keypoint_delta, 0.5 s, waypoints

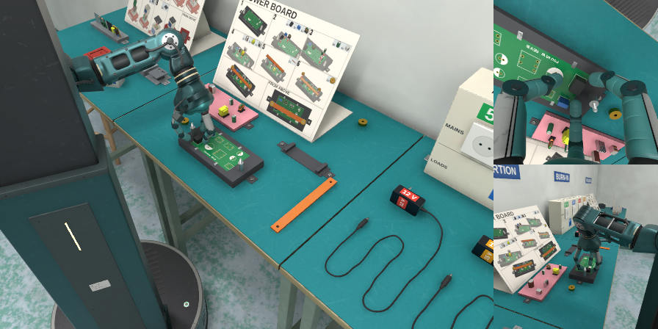R -140 704 819, 1 100 -3, -68 3 73, 42, tips 0 -29 152, 25 15 153, -26 15 152. Base. Camera 754, -1 71 71, 100 2 0

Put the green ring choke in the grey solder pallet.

R487459534594468537578496527t500500500i500500500m500500500 B500500500
